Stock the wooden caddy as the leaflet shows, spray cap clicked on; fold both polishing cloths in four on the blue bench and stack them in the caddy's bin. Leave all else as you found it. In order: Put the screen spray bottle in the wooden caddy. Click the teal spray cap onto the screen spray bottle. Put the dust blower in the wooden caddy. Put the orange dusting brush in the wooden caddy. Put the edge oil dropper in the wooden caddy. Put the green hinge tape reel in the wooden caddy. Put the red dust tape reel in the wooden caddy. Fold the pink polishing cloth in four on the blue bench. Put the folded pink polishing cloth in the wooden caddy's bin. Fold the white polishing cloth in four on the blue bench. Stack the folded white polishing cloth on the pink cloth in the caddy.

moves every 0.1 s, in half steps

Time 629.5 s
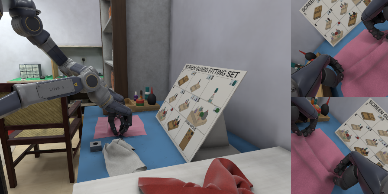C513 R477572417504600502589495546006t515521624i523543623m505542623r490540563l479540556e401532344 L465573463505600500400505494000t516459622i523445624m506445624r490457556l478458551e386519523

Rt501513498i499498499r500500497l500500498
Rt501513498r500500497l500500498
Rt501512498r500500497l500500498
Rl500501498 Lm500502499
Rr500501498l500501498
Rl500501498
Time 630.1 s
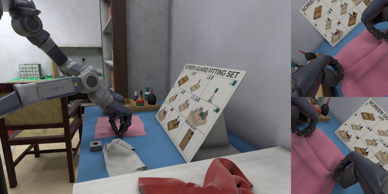C513 R477572417504600502589495546001t515526624i522542622m506542623r490541558l479541553e401532344 L465573463505600500400505494000t516459623i523445624m506445624r490457556l478458551e386519523

Rr499501498
Rr499501499
hold
Rr500502499
hold
R503506501t501513497i500499500m500498499 Lt501493498i499504499m499504499
R503504501t502519495i499496498m499496497 Lt501488495i499507498m499506498
R503502501 L501502502t501487494m499507497
R500498500t502519494 L501498502t501486494i499508497
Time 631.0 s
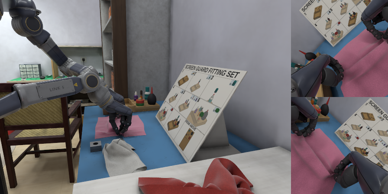C513 R477572417504600502589495546000t515528624i523542622m506543623r490543556l478541551e401532344 L465573464505600500400505494000t516458623i523445625m506446624r490457556l478458551e386519523

R500492500 L500492500e506494504
R498482501 L500482500e508492506
R496472499m498494497 L497474499m500505498e508492506
R497464499t502518495 L496466499e508490506
R497462499 L497460499e508488506
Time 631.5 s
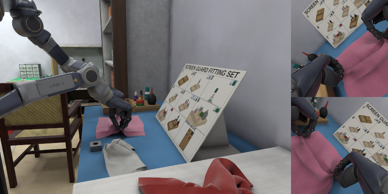C513 R477567417505600503589494546000t515529624i523542623m507544624r490543556l478541551e402532344 L465568464505600500400505494000t516458622i524446625m505448623r490457556l478458551e387517525

R498466501i497496498 L500466500e510490505
R498474501t502519494 L498474501e508492504
R498486501 L497486499e505496503
hold
hold
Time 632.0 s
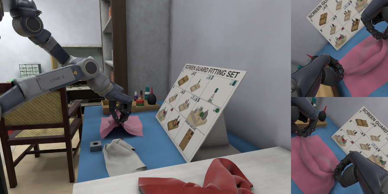C513 R477561418505600503589495546000t515529624i522543623m507544624r490543556l478541551e404532344 L465562464505600500400505495000t516458622i524446625m506448623r490457556l478458551e389515526

Ri498494497 L498498501
hold
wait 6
L497510499
L497522499
L497532499
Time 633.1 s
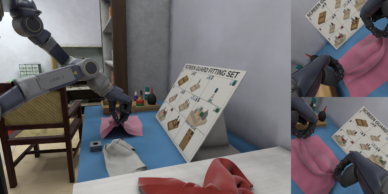C513 R477561418505600503589495546000t515529624i522543623m507544624r490543556l478541551e404532344 L465565464505600500400505494000t516458622i524446625m506448623r490457556l478458551e388516525

L497536499
L497532499
L497526499
L498518501
L498512501
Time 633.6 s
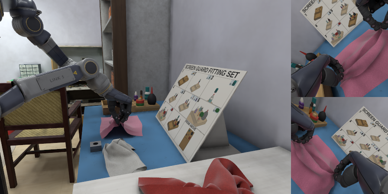C513 R477561418505600503589495546000t515529624i522543623m507544624r490543556l478541551e404532344 L465572463505600500400505494000t516458622i524445625m506448623r490457556l478458551e386519524

L496508499t500491497i498505498m500502499r500501502l500501501e501498502
L491502499t499501500i499499500m501496501r500501503l501501503e501496502
L489502499t499508502i500496501m501493502r500502508l501503506
L489502499t499511502i500494501m501491502r500502507l501502507
L489502499t499512502i500493500m500491501
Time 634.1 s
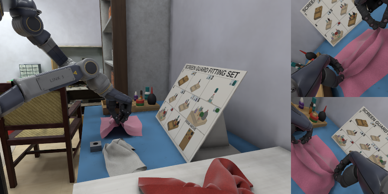C513 R477561418505600503589495546000t515529624i522543623m507544624r490543556l478541551e404532344 L463573463506600500400506494009t516464623i524440626m507440625r490459564l479461558e385518524

L491502499t499508501i500494500m500495500r500501503
R499498498 L491502499t499511501i500492500m500496500r500500502l500500501
L489502499501500502500t499512501i500493500m500497500
L489502499t499515501i500492499m500496500
L489502499t500515501i500493499m500496500
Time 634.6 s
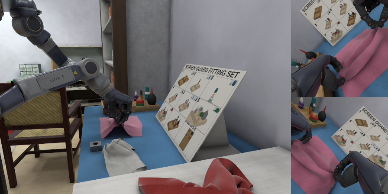C513 R477561417505600503589495546000t515529624i522543623m507544624r490543556l478541551e404531344 L462573463505600501400505494026t515472623i524429625m506433625r490460566l479461559e384519524

L489502499t500516501i500493500m500495500
L489502499t500516501m500494500
L489502499t500515501i500499501
L489504499t500515500i500499500m500494500
L489504499t500514500i500499500
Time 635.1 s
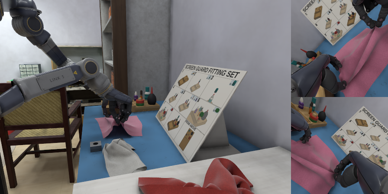C513 R477561417505600503589495546000t515529624i522543623m507544624r490543556l478541551e404531344 L460572463505600501400505494043t515483624i524424625m506426625r490460566l479461559e383519525

L489504498t500516500i500496500m500495500
L489504498501500502500
L489502499
L492500501500500500500m500499500
L494496502t500506500
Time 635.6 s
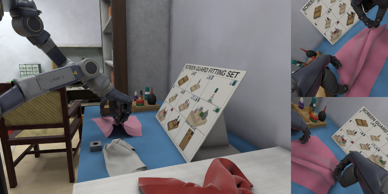C513 R477561417505600503589495546000t515529624i523543623m507544624r490543556l478541551e404532344 L459572463504600501400504494058t516494624i524421625m507421625r490460566l479461559e382519525

L498494501t499502500
L504492499t500494500
L504494499t500490500
Lt500491500
Lt500494500
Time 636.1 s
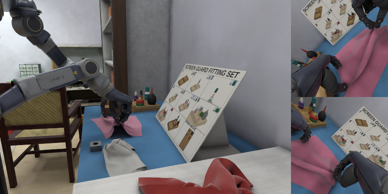C513 R477561417505600503589495546000t515529624i522543623m507544624r490543556l478541551e404531344 L459571463504600501400504494052t515488624i524421625m507421625r490460566l479461559e383519525

hold
hold
L499502496499500503500
L500508494
L501510496
L499508498t500498500i500502500m500502500
